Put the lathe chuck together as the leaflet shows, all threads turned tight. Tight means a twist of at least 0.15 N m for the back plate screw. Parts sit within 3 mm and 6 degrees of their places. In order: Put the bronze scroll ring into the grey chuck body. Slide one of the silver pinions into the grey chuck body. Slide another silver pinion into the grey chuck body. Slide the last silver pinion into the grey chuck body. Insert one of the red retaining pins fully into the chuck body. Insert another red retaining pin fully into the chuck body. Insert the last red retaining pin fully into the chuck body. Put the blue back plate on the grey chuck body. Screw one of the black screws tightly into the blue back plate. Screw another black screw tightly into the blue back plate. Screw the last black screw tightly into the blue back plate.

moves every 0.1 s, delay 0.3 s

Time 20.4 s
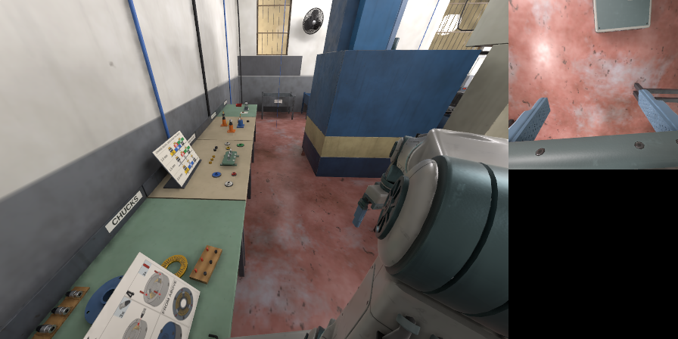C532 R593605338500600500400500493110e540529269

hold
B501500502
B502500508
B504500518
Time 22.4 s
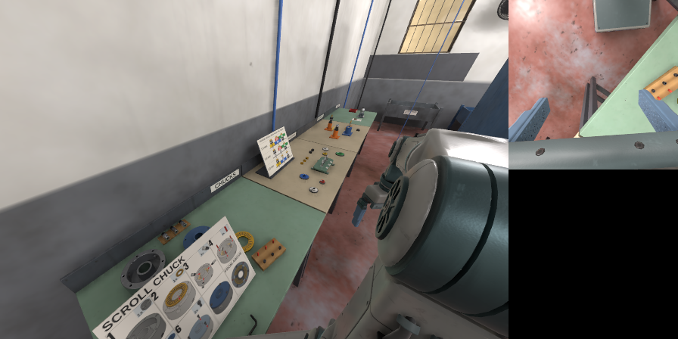C532 R593605338500600500400500493110e540529270

B517502572
B516502566
B515501559
B513501552
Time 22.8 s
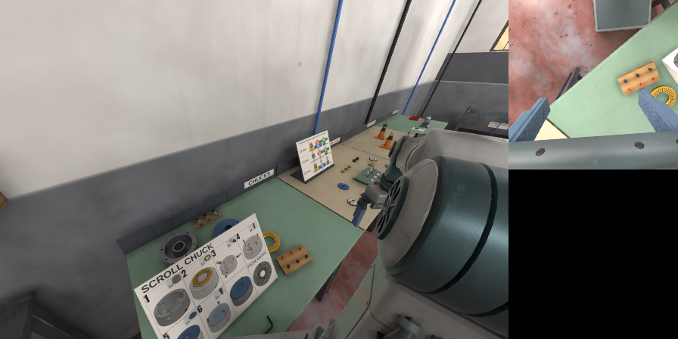C532 R593605338500600500400500493110e541529269

B511501545
R501500499 B509501537
B507501528
B505501519
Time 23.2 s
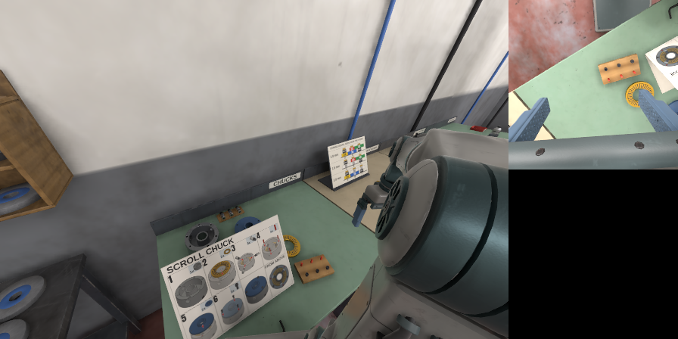C532 R593605338500600500400500493110e541529269

B502501510
hold
R501500499
hold
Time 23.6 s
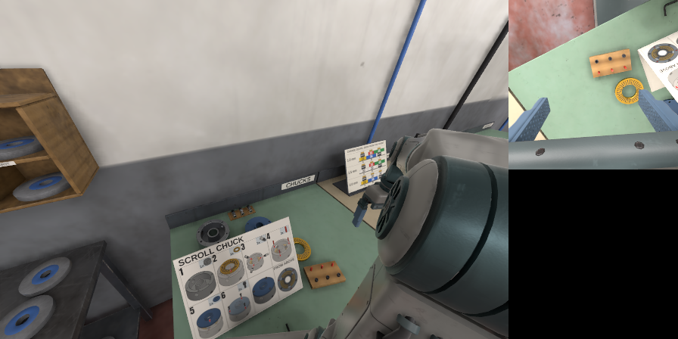C532 R593605338500600500400500493110e541529269

R500500500
hold
hold
R500501500500500500460 B500500500
R497506503500500500460
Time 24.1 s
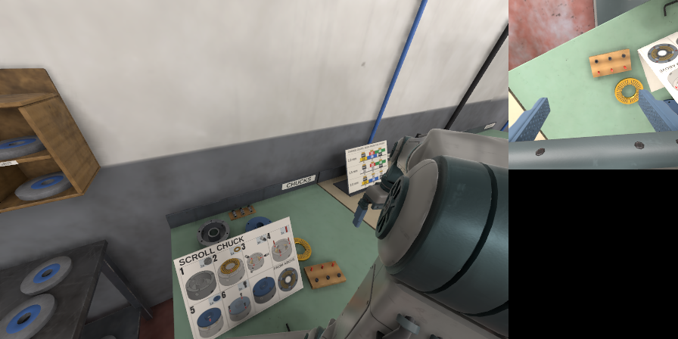C532 R593605338500600500400500493110e540529270

R494512506500500500460
R488524512500500500460
R483536517500500500462
R478546522
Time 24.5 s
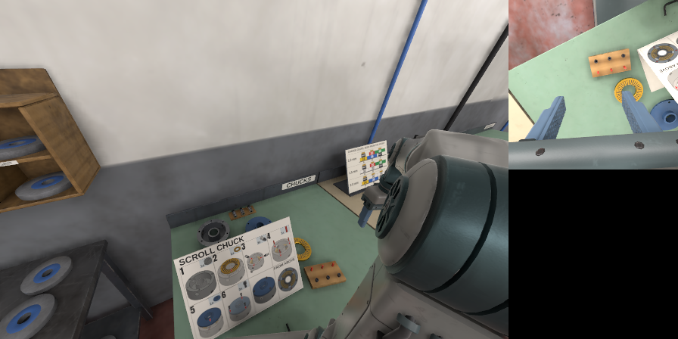C532 R592607339500600500400500493070e540529270

R475551525
R474553526
R474554526
R474554525
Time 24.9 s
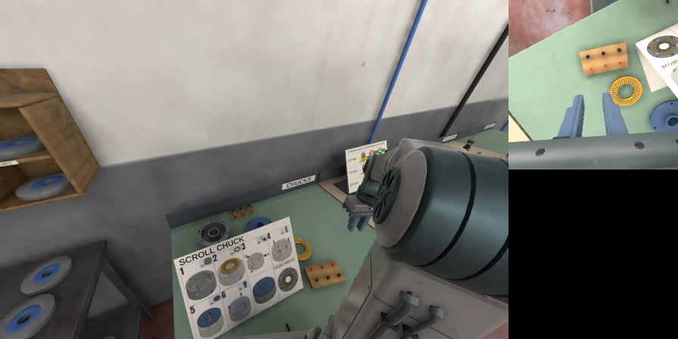C532 R585623346500600500400500493022e543529275

R474554526
R474553526
R474554526
R474554526
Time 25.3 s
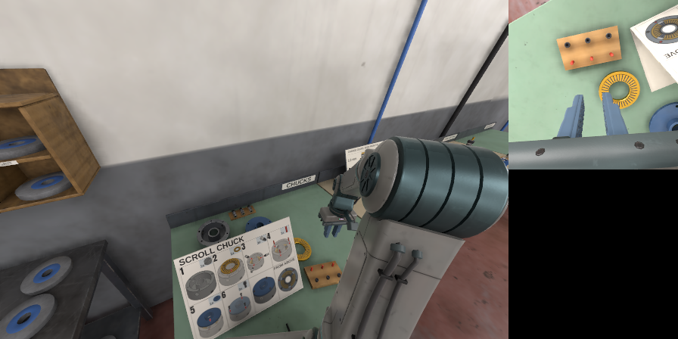C532 R572649359500600500400500493022e550534295

R475553525
R478548522
R483543517
R491531509
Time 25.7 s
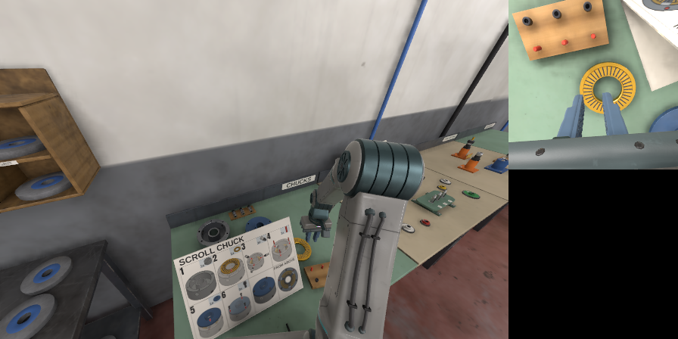C532 R563669368500600500400500493022e552541311

R497520503
R499509501
R500503500500500500500
R500500500
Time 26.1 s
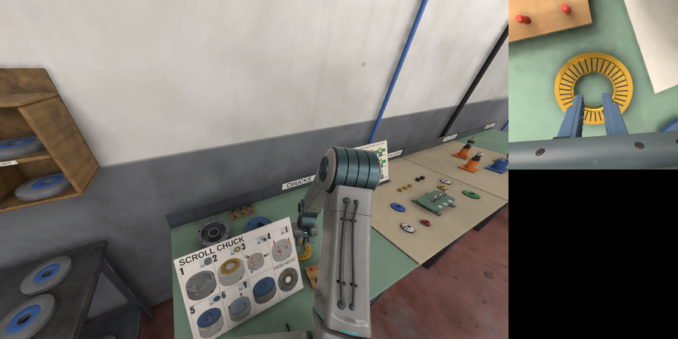C532 R557685374500600500400500493022e551552326

hold
R500500500
R500503501
R500508502
R500514502
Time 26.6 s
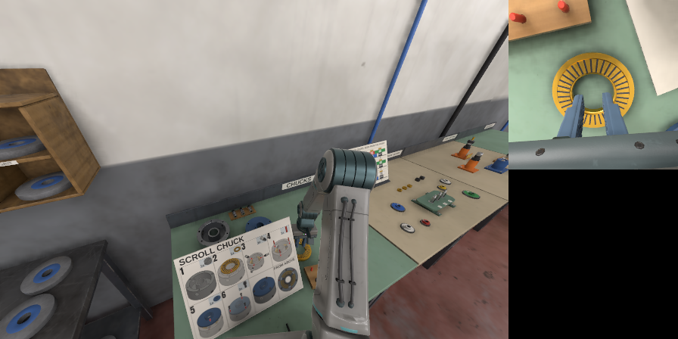C532 R556687374500600500400500493022e551554328

R500517502
R500516501
R500511500
R500505500
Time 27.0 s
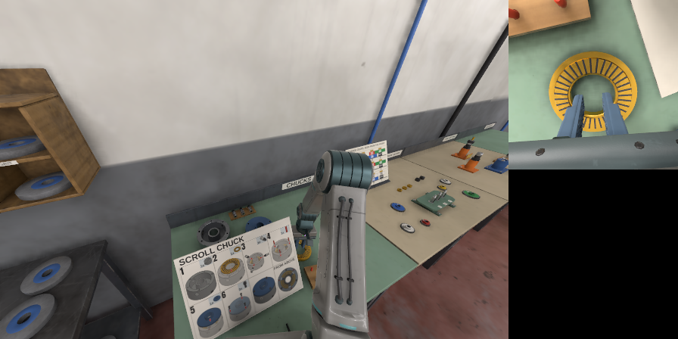C532 R556691375500600500400500493022e551556331

R501501500501500500533
hold
R500500500
hold
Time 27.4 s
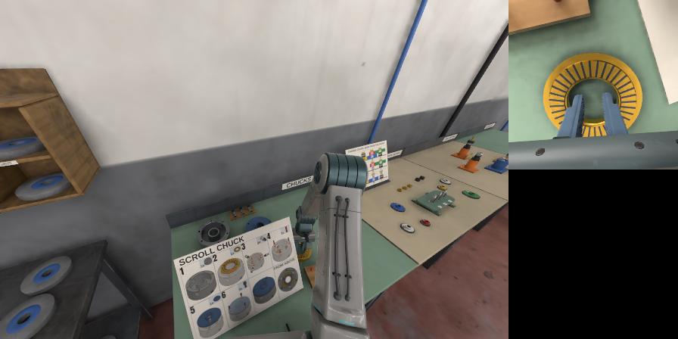C532 R556695376500600500400500493022e552559334

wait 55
R500494500
R500486500
R500473502
R498465506
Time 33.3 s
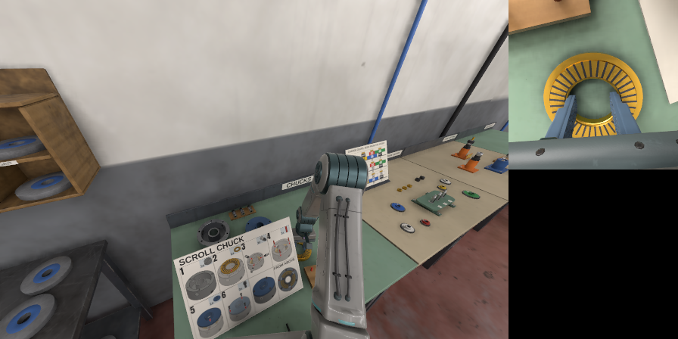C532 R556695375500600500400500493040e552559333

R494468518500499500500
R489476531500498500500
R480484543500497500500
R470487547500496500500
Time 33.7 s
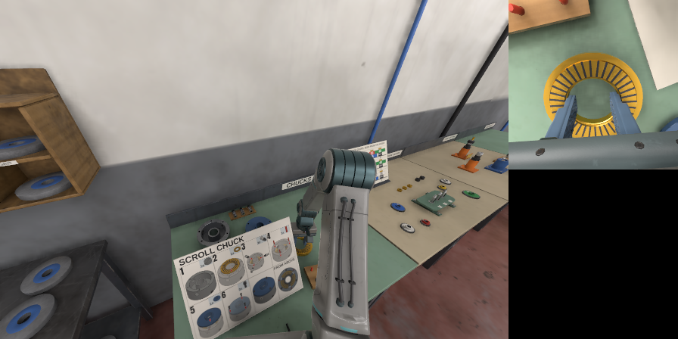C532 R556685377500600501400500493040e551554329

R458488540500496500500
R449488528501495500500
R442488511501495500500
R439489498500496500500
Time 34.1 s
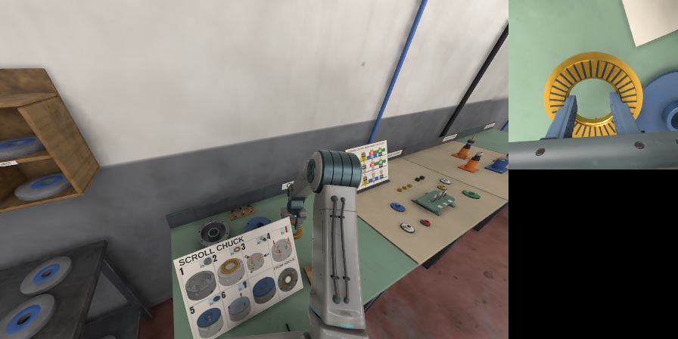C532 R544678396500600500401500487040e544558333

R438489491500497500500
R439489489501497500500
R440489488501496500500
R440489488500496500500
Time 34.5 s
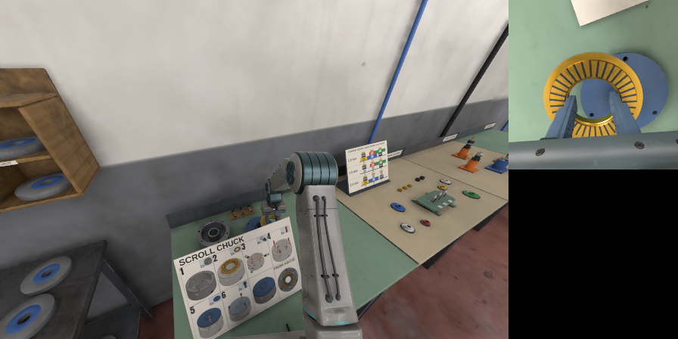C532 R522675398500600500402500482040e535558334

R439489488500496500500
R439490488500496501500
R440490487500497501500
R441490488500497500500
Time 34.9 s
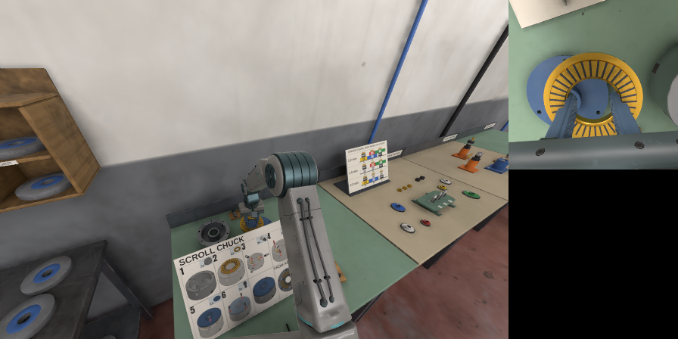C532 R496671393500600500403501477040e522556331

R442489488500496500500e476506496
R445491489500496500500
R457498491
R469505494500498500500
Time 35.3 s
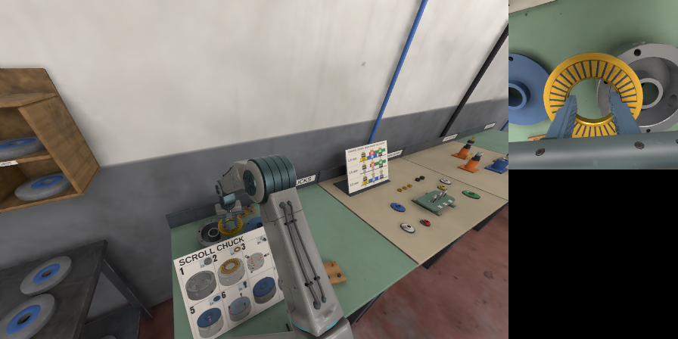C532 R467668388500600500404500471040e508558328

R483510496
R494510499
R500506499
hold
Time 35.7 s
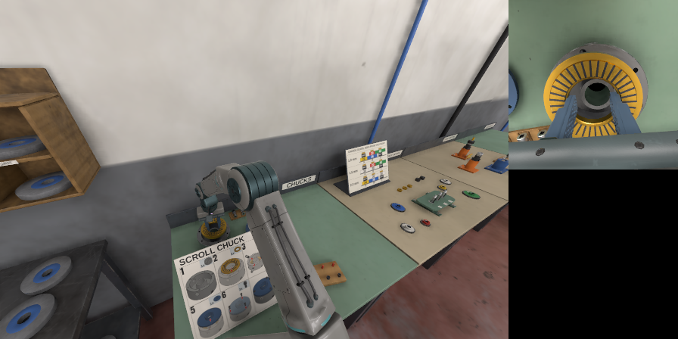C532 R453670385501600500405501468040e500563328

hold
R500496500
hold
hold
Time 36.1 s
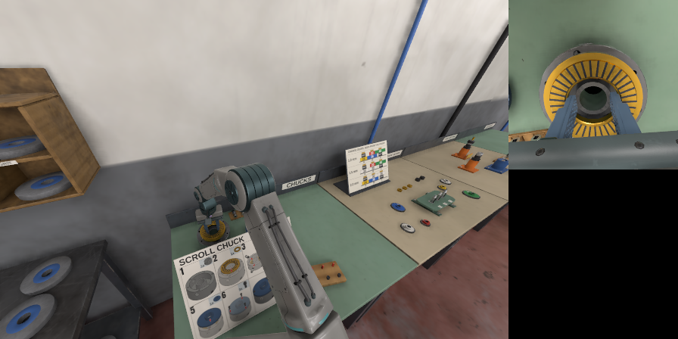C532 R453672385500600500405500468040e499564329

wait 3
R500501503
R499505507
R499509509
R499510508
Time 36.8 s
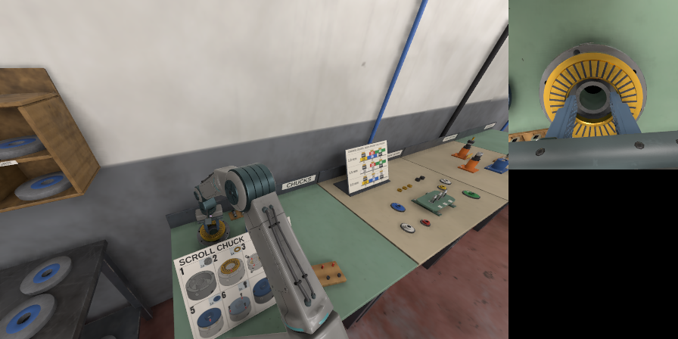C532 R452672385500600500405500468040e499564330

R499508505
R500507502
R500505500
R500504499
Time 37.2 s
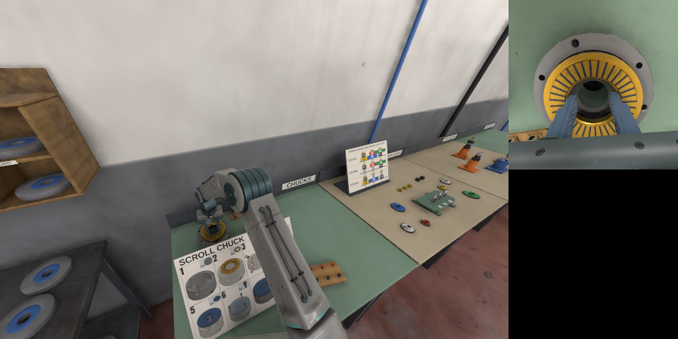C532 R452677389500600500405500468040e498568332

R500503500
hold
hold
hold
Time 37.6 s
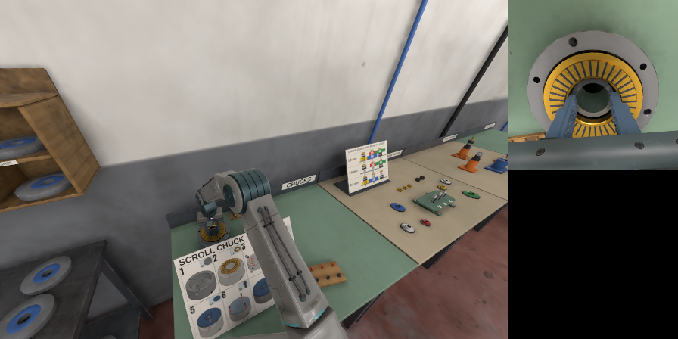C532 R452680389500600500405500468040e497570333

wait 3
R501497500500500501494
hold
R501498499
hold
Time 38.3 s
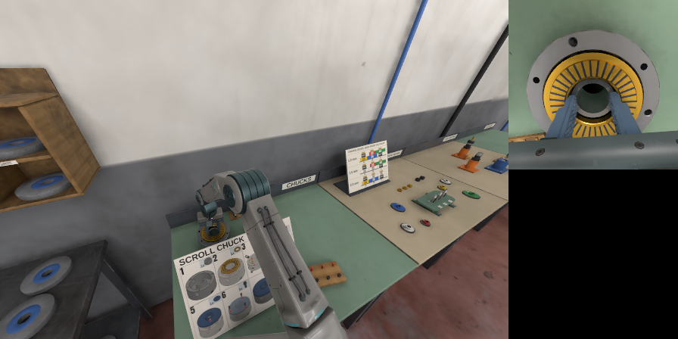C532 R452680389500600500405500468040e498570333

hold
hold
hold
R500500500
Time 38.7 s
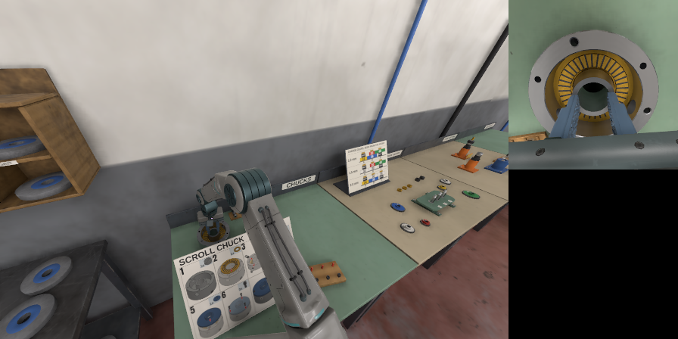C532 R452679389499600500405499468034e498570333

R500498500
R500493500
R501486501
R504478504
R509474509501500500504
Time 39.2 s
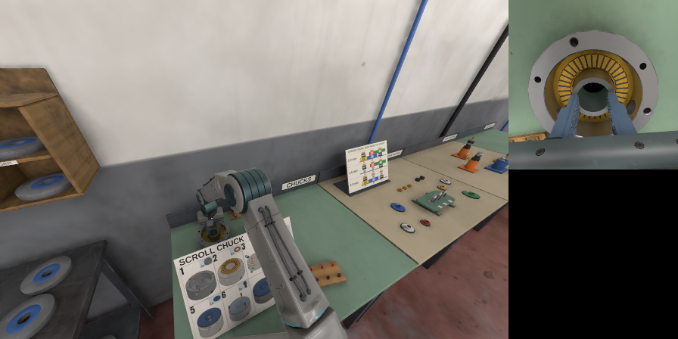C532 R452678389499600500405500468034e498569333

R518480518500499500500
R527491526500498500500
R535501535500498500500
R539506539500498500500
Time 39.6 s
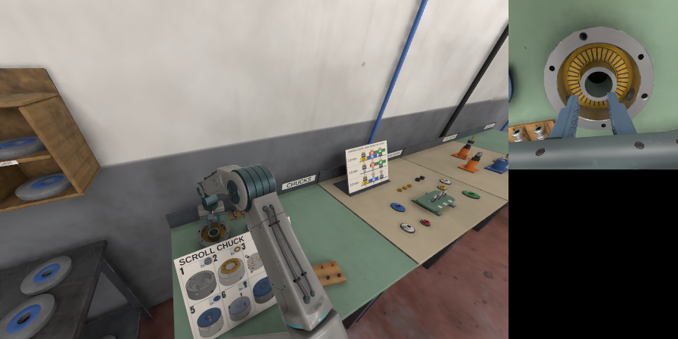C532 R454670392499600501405500468038e500566332

R541509541500497500500
R541509542500497500500
R542508541500497500500
R541508541
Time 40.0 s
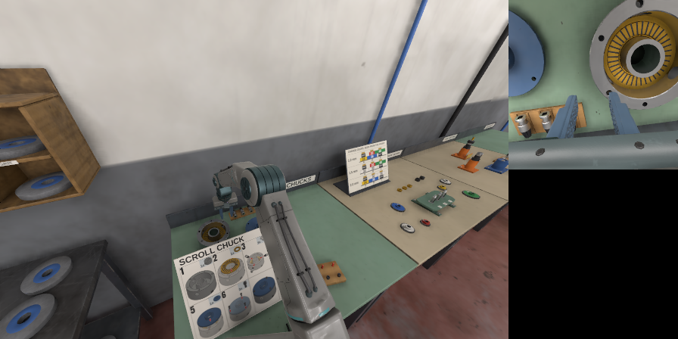C532 R471671408499600500407500464038e509571340

R540508540501498500500
R536510536501498499500
R528514528500498499500
R518517519
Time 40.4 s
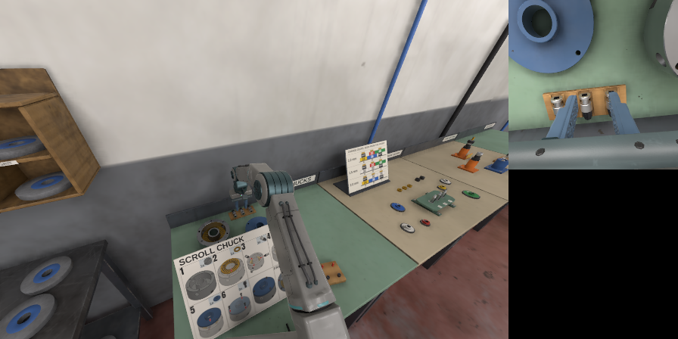C532 R489674426499600500408500461038e517583349

R509516510
R503512503501500500500
R500506500
R500502500
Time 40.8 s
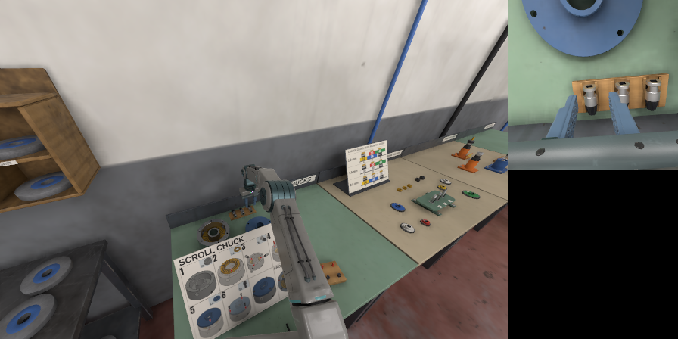C532 R497680434500600500409500460038e520592354

hold
hold
R500504501
R499510503
R499517505
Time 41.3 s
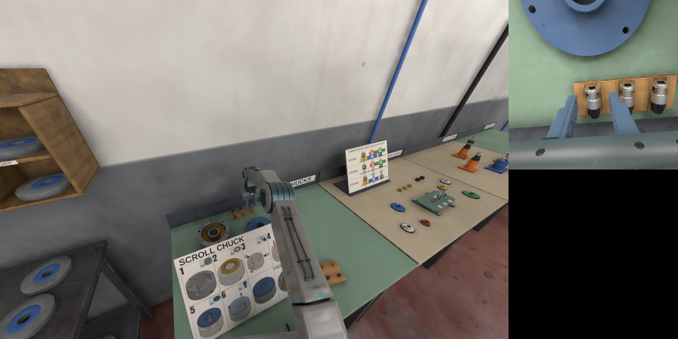C532 R498683435500600501409500460038e521595355

R499521504
R500518502
R500513501
R500506501
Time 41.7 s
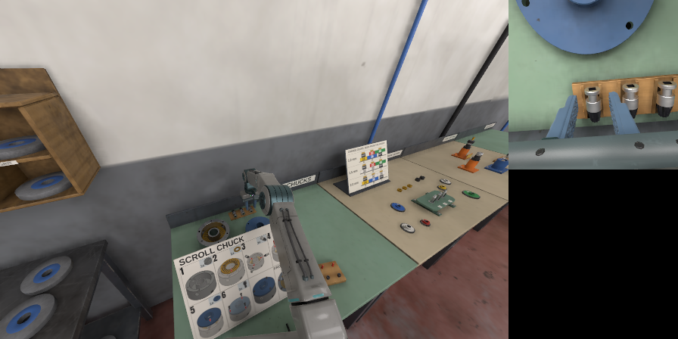C532 R497688436500600500409500460038e520598356

hold
hold
R500499499500500500462
hold
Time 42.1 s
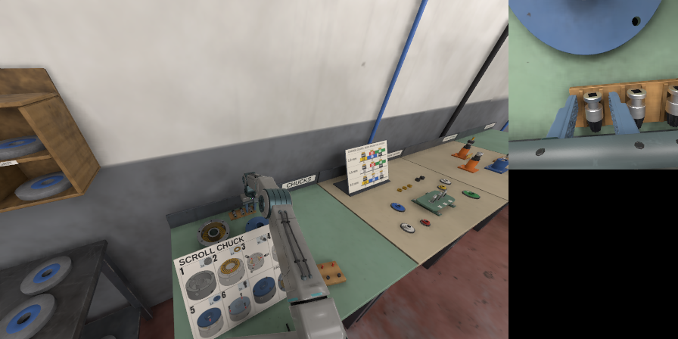C532 R497692437500600501409500460038e519603357

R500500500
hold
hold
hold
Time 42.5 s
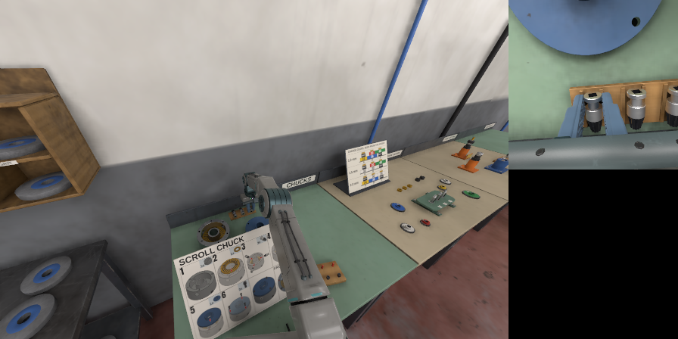C532 R497692436500600501409500460021e519603357

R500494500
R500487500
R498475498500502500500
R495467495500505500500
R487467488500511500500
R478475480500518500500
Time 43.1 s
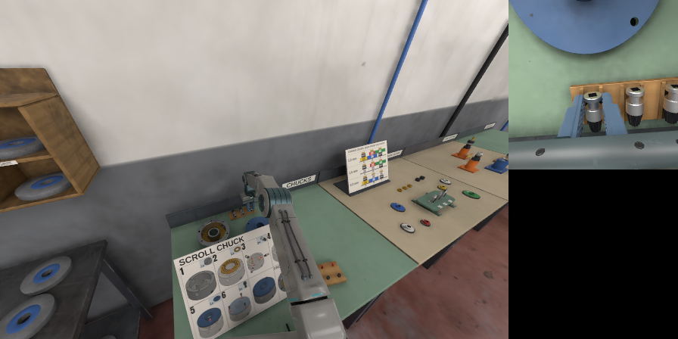C532 R497689436500600500408500460022e520599356

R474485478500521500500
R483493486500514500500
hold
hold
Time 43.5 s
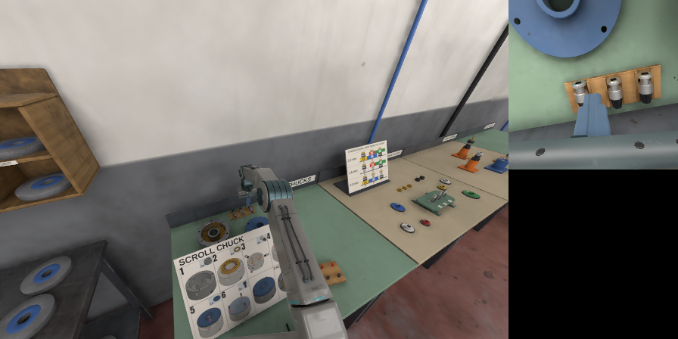C532 R492678432500600501403500474000e517590352

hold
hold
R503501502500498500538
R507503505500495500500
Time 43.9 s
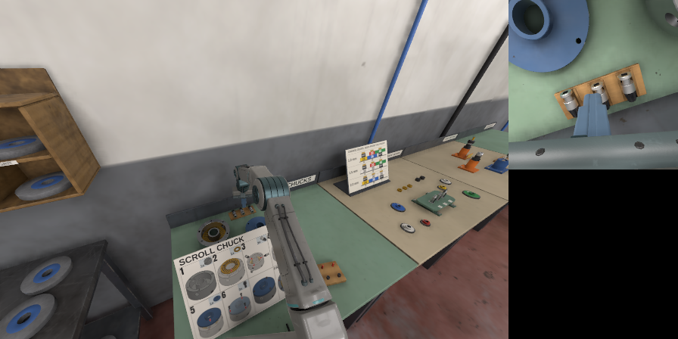C532 R488676428500600501401500487000e514586350

R512507509500491500500
R516509512500487500500
R518511514500485500500
R517510514500486500500
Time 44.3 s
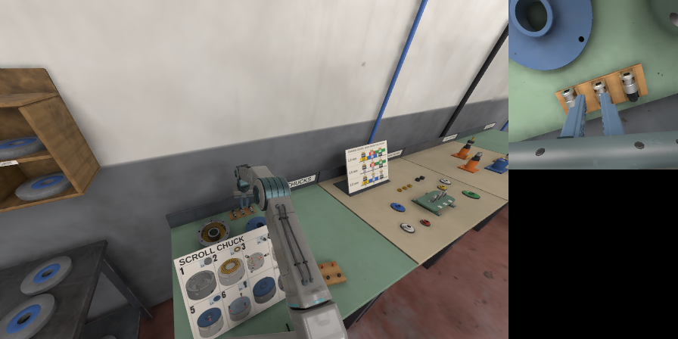C532 R489676429500600501401500483033e515587351

R512509509500490500500
R506507505500495500500
R502504502500498500500
hold
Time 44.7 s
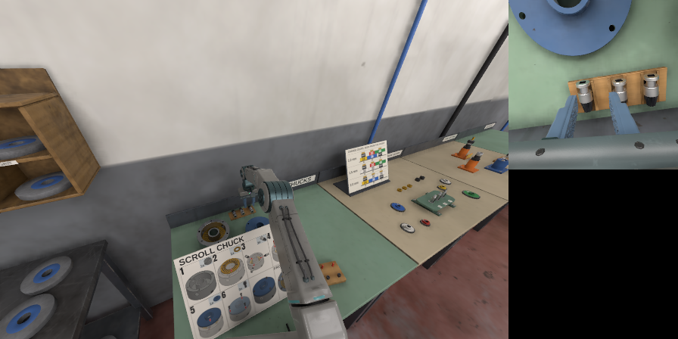C532 R496681435500600501407500462038e520595355

hold
hold
R501505499
R502511498
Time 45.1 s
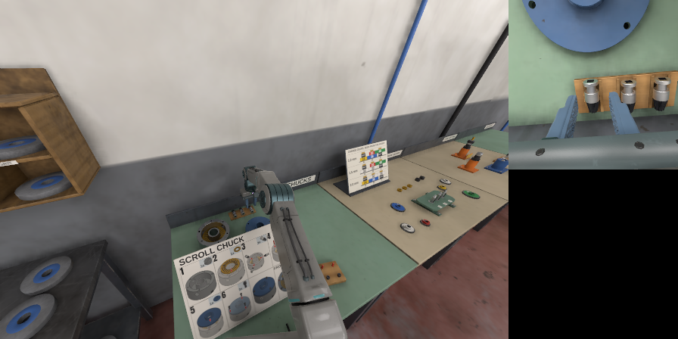C532 R497683436500600500408500460038e520597355

R503517498
R503519499
R502518499
R501513499
R500507500
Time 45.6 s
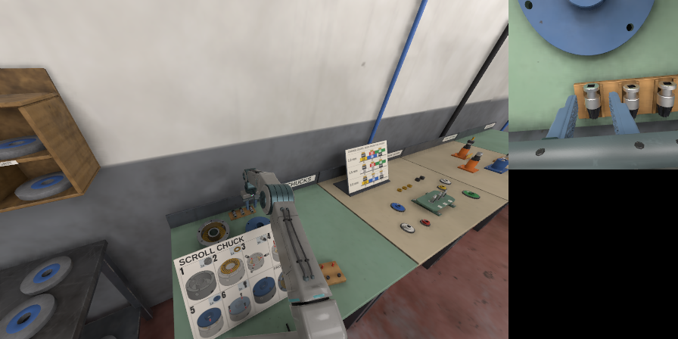C532 R498687436500600500408500460038e520598356

hold
hold
R500499500500500500462
hold
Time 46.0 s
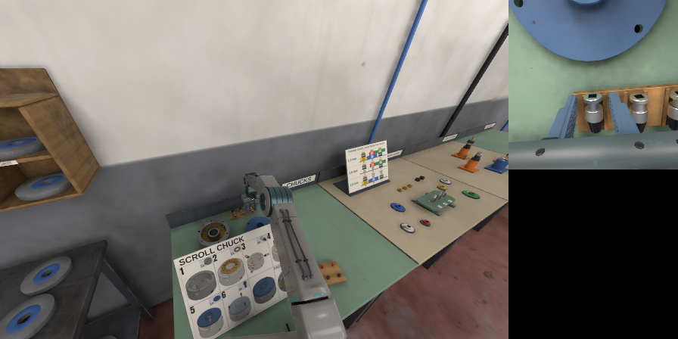C532 R498693435500600500408500460038e520601357

hold
hold
hold
hold
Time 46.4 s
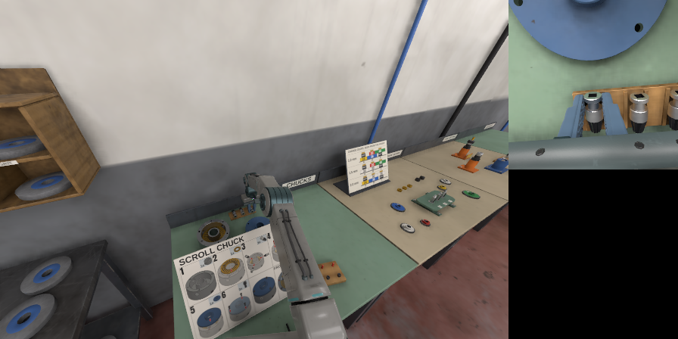C532 R498692435500600500408500460021e520601357

R500494500
R500487499
R498475498500501500500
R494467495500504500500
R486467489500511500500
R477474481500519500500
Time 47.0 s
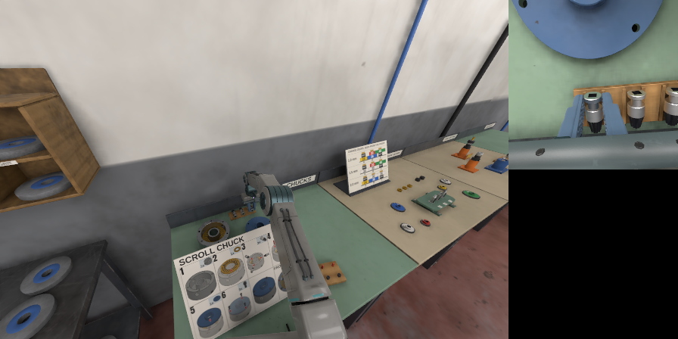C532 R498689435500600500408500460021e520599356

R467482472500527500500
R459486466500533500500
R456488463500536500500
R454488462500537500500
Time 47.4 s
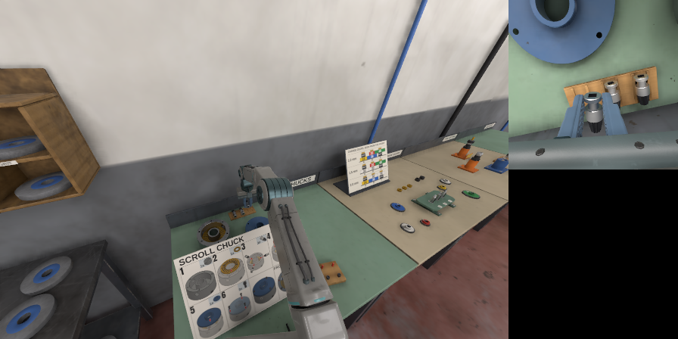C532 R491677429500600501402500479021e517588352

R454488462500538500500
R454488462500538500500
R454488461500538501500
R454488461500538501500
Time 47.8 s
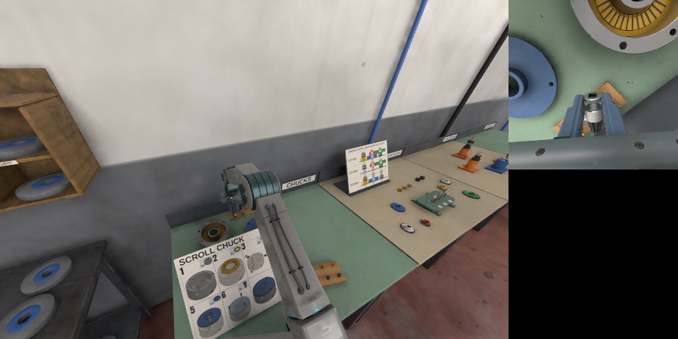C532 R472672414500600501405500531021e506577342

R454488462500538500500
R454488462499538500500
R454488462500538500500
R455488463500537500500
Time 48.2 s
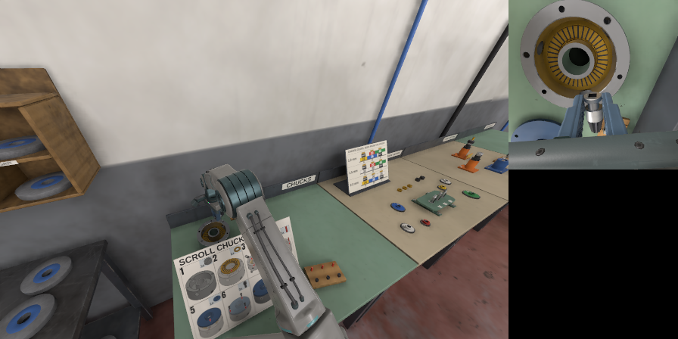C532 R453667398500600501436499576021e493569330

R459489466500534500500
R465492471500529500500
R474499478500522500500
R482507485500516500500
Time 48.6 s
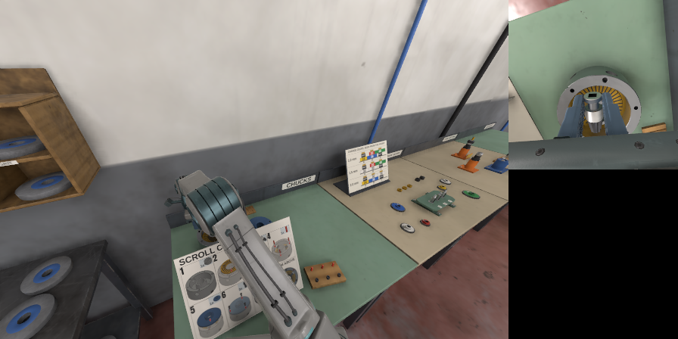C532 R431662380500600500490500599021e479567315

R490512493500509500500
R496512497
R500508499500501501500
hold
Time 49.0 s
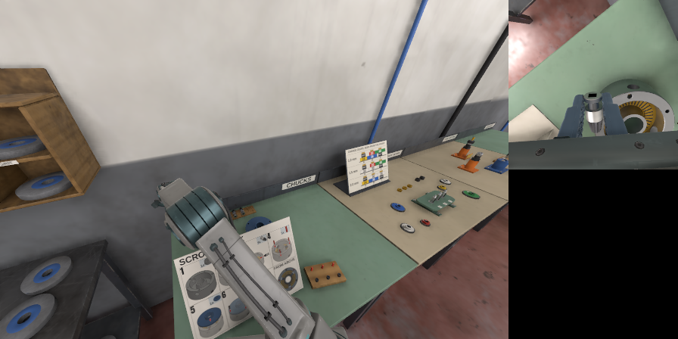C532 R423663373500600500514500599021e474568310

R501499500500500500500
hold
R500500501
R499504505
